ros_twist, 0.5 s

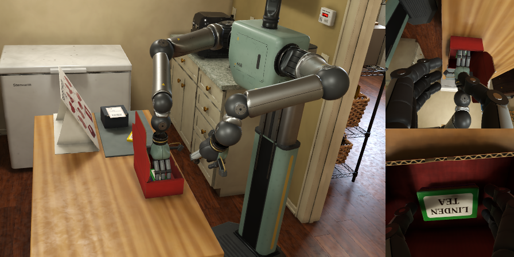R 532 7 895, -1 1 -100, 23 97 1, 108, tips 0 -64 145, 23 62 147, 0 62 147, -23 62 147. L 523 291 1116, -14 -62 -77, 97 -22 0, 25, tips 0 22 145, 23 -21 147, 0 -20 147, -23 -21 146. Base. Camera 1227 1240 1821, -50 -74 -45, -85 53 9

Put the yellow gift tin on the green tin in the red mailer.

right_twist: {linear: {x: -0.003, y: 0.000, z: 0.070}, angular: {x: 0.00, y: 0.00, z: 0.00}}
right_gripper: {position: 0.108}
right_thumb: {thumb_x: 0.000, thumb_y: 0.000, thumb_z: 0.000}
right_index: {index_x: 0.000, index_y: 0.000, index_z: 0.000}
right_middle: {middle_x: 0.000, middle_y: 0.000, middle_z: 0.000}
right_ring: {ring_x: 0.000, ring_y: 0.000, ring_z: 0.000}
left_twist: {linear: {x: 0.001, y: 0.000, z: 0.000}, angular: {x: 0.00, y: 0.00, z: 0.00}}
left_gripper: {position: 0.026}
left_thumb: {thumb_x: 0.000, thumb_y: 0.000, thumb_z: 0.000}
left_index: {index_x: 0.000, index_y: 0.000, index_z: 0.000}
left_middle: {middle_x: 0.000, middle_y: 0.000, middle_z: 0.000}
left_ring: {ring_x: 0.000, ring_y: 0.000, ring_z: 0.000}
cmd_vel: {linear: {x: 0.000, y: 0.000}, angular: {z: 0.000}}
